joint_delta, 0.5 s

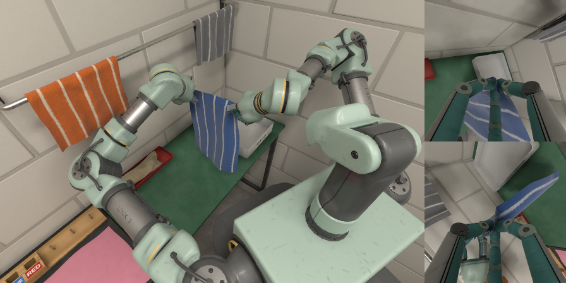R joints 119 30 -84 139 118 -122 23, 443 -92 1163, 74 3 -67, -42 80 -43, 0, tips 0 -10 144, 5 4 142, -5 2 142. L joints 91 24 -63 99 92 -90 -128, 618 -4 1162, 60 -47 -64, 40 -52 76, 0, tips 0 9 143, 5 -3 142, -5 -3 142. Torso joints 348. Base. Camera -36 245 1625, 62 -32 -72, -48 -88 -3

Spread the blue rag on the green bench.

R503503500504502501503528t500525483i472483474m527484475 L502499499503500498505526t500477485i473516475m527516476 B513531459
